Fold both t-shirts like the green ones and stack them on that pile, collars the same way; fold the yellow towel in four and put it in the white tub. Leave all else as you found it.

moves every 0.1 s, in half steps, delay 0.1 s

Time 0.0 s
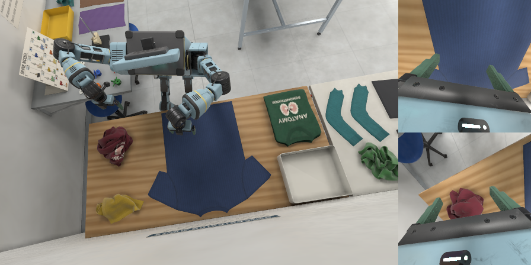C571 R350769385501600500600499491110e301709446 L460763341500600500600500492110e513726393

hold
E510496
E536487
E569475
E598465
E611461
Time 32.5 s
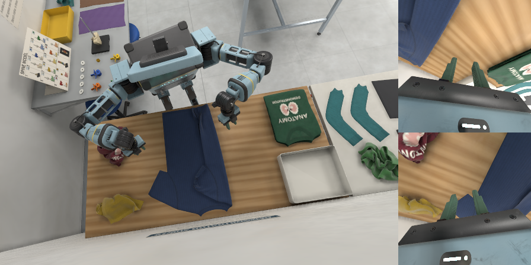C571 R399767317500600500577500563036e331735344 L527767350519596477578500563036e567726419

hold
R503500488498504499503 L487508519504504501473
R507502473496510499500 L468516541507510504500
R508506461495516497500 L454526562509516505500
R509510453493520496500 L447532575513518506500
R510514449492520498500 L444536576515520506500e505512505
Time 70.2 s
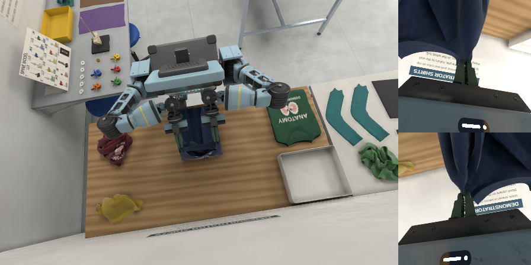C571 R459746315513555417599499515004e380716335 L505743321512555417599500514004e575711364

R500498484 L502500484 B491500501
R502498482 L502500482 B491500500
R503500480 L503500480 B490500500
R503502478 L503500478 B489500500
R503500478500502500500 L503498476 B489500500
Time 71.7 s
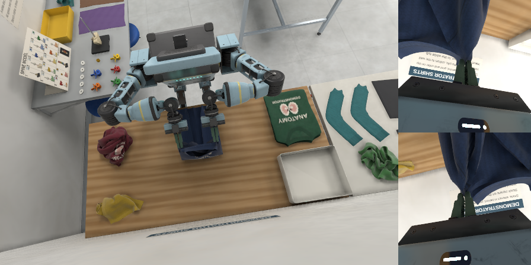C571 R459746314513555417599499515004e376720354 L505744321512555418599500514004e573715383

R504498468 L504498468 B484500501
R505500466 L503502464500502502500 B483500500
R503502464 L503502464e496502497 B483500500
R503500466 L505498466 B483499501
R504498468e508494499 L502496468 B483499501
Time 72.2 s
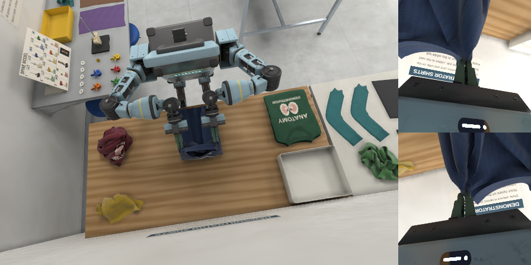C571 R459746314513555417599499515004e376722362 L505744321511555417599501514004e572717391

R505498466500502500500e510496497 L503500466 B483500500
R503500466e508500497 L505500464 B483500500
R504502468 L505502464 B483500501
R502498468 L503498466 B483500501
R502500468 L502500468 B483500500
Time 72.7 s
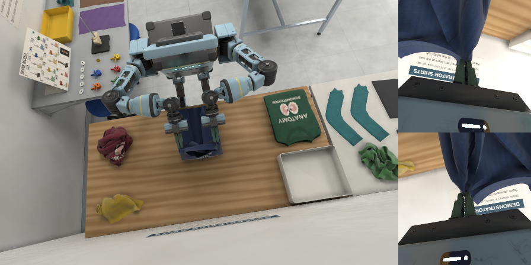C571 R459745314512555417599499514004e376721371 L505743321511555417599501514004e568717399

R505500466 L504500468 B483500500
R504500468 L503500468 B484500500
R502500470 L502500470 B485500501
R502498470 L502500470 B485500501
R504500470 L502500470 B485500500
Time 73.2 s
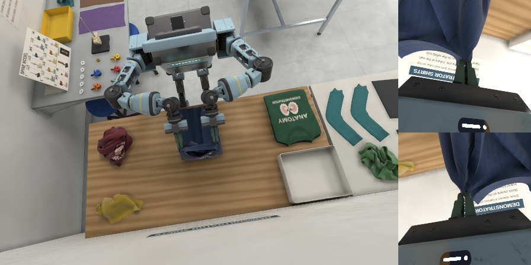C571 R459746314512555417599499514004e378723378 L505744321512555417599501514004e564719405

R504500474 L504498472 B486499500
R502500474 L504498474498502500500 B486499501
R502500474 L502500474e492498497 B487500501
R503500476e510494499 L501500476 B488500500
R503498478 L503498476 B489500500
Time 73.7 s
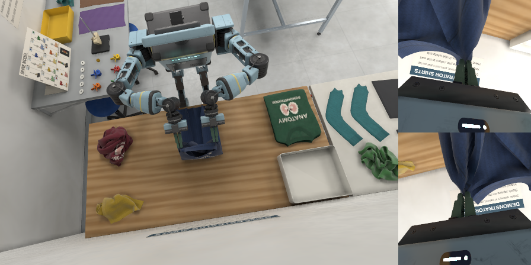C571 R459746314513555417599499514004e380725385 L504743321511555417599501514004e560720412

R501498478 L503500478 B489500500
R501500480 L501500480 B490500500
R503500482 L503500482 B490500500
R503500482 L503500482 B491500501
R502500486 L502500484 B492500501
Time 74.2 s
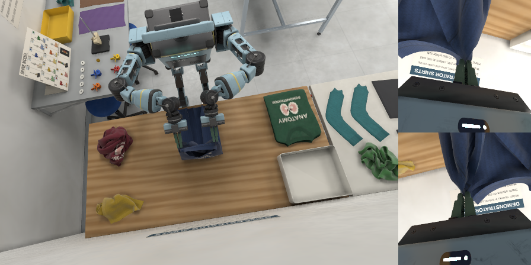C571 R458746314513555417599499514004e381724390 L504743321511555417599501514004e557721416

R502500486 L500500486 B494500500
R502500488 L500500488 B494500500
R501500490 L501500490 B495500500
R501500494 L503500494 B496500500
R501500494 L501500494 B497500500
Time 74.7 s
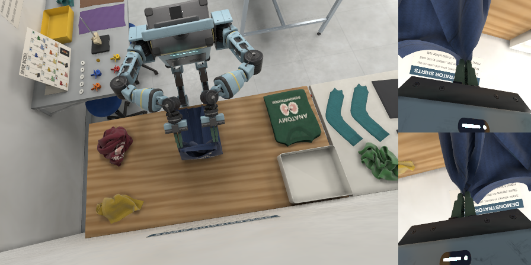C571 R458745315513554417599499515004e383725393 L504743321511555417599501514004e554721418

R499500494500502502500
B499500500
R500500498500500500500 L500500498
hold
hold
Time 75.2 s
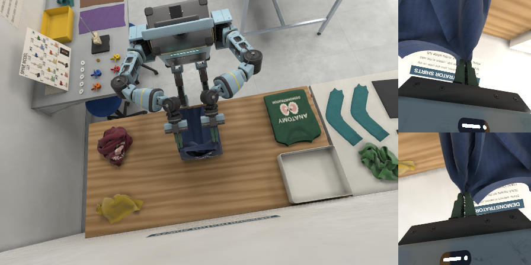C571 R458745314512554417599500514004e384725394 L504743321511554417599501514004e554722419

hold
hold
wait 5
R498504514 L499504518
R495508532498500500500 L497510536498500500500
R493514547496500499500 L496516554496498497500
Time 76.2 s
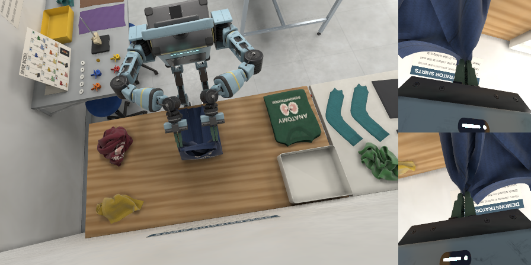C571 R458746316512554417599500514004e383725394 L504744323511554417599501514004e555722419

R494520556494500499500 L495522564494498497500
R492528557494500501500e471510506 L493530564494500497500e528506514
R492534557494500501500e473510504 L493538560494500499500e527508512
R492540555494500499500e473518504 L494542558494500499500
R492546553494500499500e477520503 L494548556496500499500
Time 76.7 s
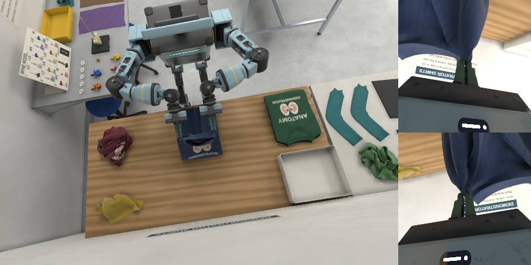C571 R456753331512550414599500514004e375727395 L502752340512549414599500514004e563724423

R492548551494500499500 L492548553496500499500
R494552552496500499500 L492554553494500499500
R492552551496500499500 L492554551494500499500
R492554551494500499500 L494558552494498499500e504526499
R492556551494500499500 L492558551494498499500
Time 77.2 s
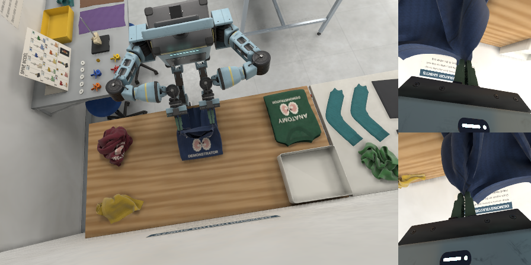C571 R454767346513545412599500514004e371735395 L500766355513545412599500514004e567731424

R492554553494500497500e498530500 L490556551494500499500
R492552553494500497500 L492554553496500497500
R492550553494500499500 L494552554496500497500
R492550553496500499500 L492552553494500499500e491534493
R492550551496500499500e510534499 L492552553494500499500e487536492
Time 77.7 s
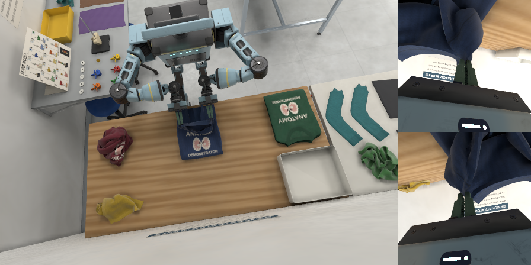C571 R452781361513540409599500515004e370744395 L498781369513540409599500514004e566740423

R492550551494500499500e514534498 L492552553494500499500e483540493
R492548553494500499500e516540500 L492552553e481542493
R492550553496500499500e518544501 L492552553496500499500e479546493
R492550553496500499500e520546503 L490550553494500499500e475548492
R492550553496500499500e521548505 L492552553494498499500e473550494
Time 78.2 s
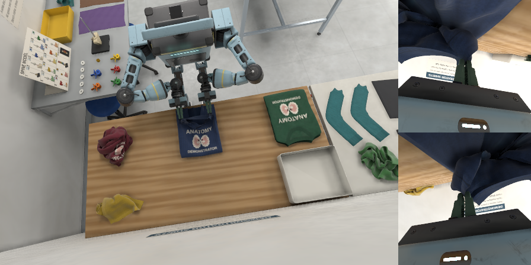C571 R450795375514535407599500515004e374755395 L496795384513535407599500514004e562751421

R492548551494500499500e523546505 L492550551496498499500
R494542544 L494542544496500499500
R495532534496502499500 L493534535e504580529
R496528530e504546515 L496530530498500500500e520604554
R496528530498500500500e493554521 L500528528496500497500e517590553
